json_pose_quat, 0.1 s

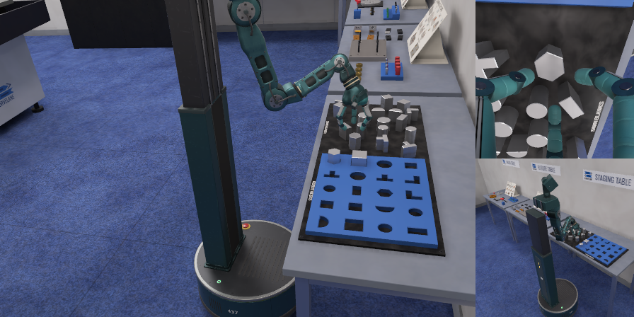R 444 105 920, 0 0 -100, -91 42 0, 57, tips 0 -37 152, 32 18 152, -32 19 152. Base. Camera 579 -1426 1708, -32 79 -51, 94 32 -10
{"arm": {"position": [0.444, 0.105, 0.920], "rotation": [0.002, 0.537, -0.843, 0.002], "gripper": 0.057, "thumb": [0.000, -0.037, 0.152], "index": [0.032, 0.018, 0.152], "middle": [-0.032, 0.019, 0.152]}, "base": [0.000, 0.000, 0.000]}

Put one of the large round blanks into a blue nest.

{"arm": {"position": [0.458, 0.169, 0.920], "rotation": [-0.002, 0.612, -0.791, 0.000], "middle": [-0.033, 0.018, 0.152]}, "base": [0.000, 0.000, 0.001]}
